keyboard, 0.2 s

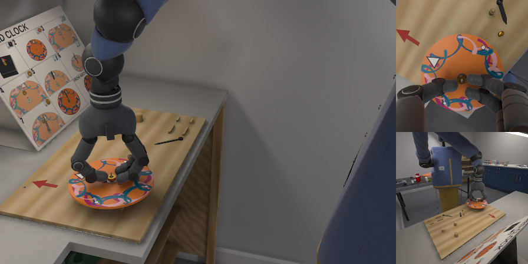R -164 565 804, 0 100 -1, 96 0 27, 14, tips 0 -19 159, 15 18 160, -15 17 160. Base. Camera 631, 2 49 87, 100 -3 0

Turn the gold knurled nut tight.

> d2 w2 q23
